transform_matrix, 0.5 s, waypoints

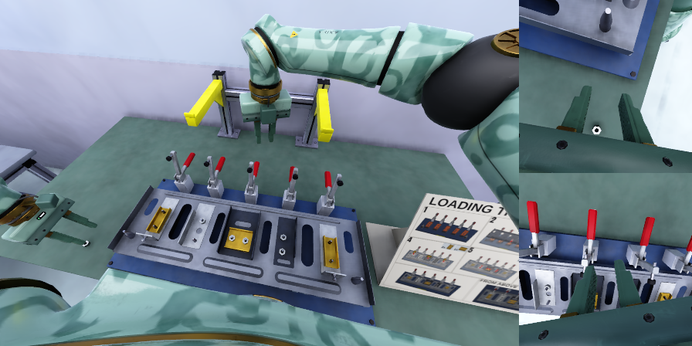R 499 64 276, 1 -1 -100, 34 -94 1, 24. L 209 520 112, 1 -35 -94, -100 -6 1, 36. Base. Head 10 52. Camera 131 13 592, 61 11 -79, 17 -98 0
right matrix: 0.940 0.340 0.014 0.499 0.340 -0.940 -0.010 0.064 0.010 0.014 -1.000 0.276; gripper: 0.024
left matrix: 0.055 -0.998 0.014 0.209 -0.935 -0.056 -0.351 0.520 0.352 0.006 -0.936 0.112; gripper: 0.036
base: 0.000 0.000 0.000
head: 0.175 0.907

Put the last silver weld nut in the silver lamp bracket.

right matrix: 0.941 0.339 0.013 0.499 0.339 -0.941 -0.011 0.064 0.009 0.015 -1.000 0.276
left matrix: 0.387 -0.912 0.137 0.192 -0.856 -0.410 -0.314 0.614 0.343 0.004 -0.939 0.056
